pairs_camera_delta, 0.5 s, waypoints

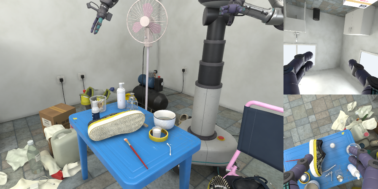R -204 -276 768, -41 90 13, -41 -32 85, 50, tips 0 -31 96, 8 30 97, -8 30 97. L 333 -310 654, -47 49 -73, 88 17 -45, 50, tips 0 31 96, 8 -30 97, -8 -30 97. Camera 904, 0 -94 -35

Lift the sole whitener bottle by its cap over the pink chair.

R: position x=+0 y=+120 z=+44 grip=+1 thumb thumb_x=+0 thumb_y=+0 thumb_z=+0 index index_x=+0 index_y=+0 index_z=+0 middle middle_x=+0 middle_y=+0 middle_z=+0 | L: position x=+0 y=+119 z=+44 grip=+1 thumb thumb_x=+0 thumb_y=+0 thumb_z=+0 index index_x=+0 index_y=+0 index_z=+0 middle middle_x=+0 middle_y=+0 middle_z=+0
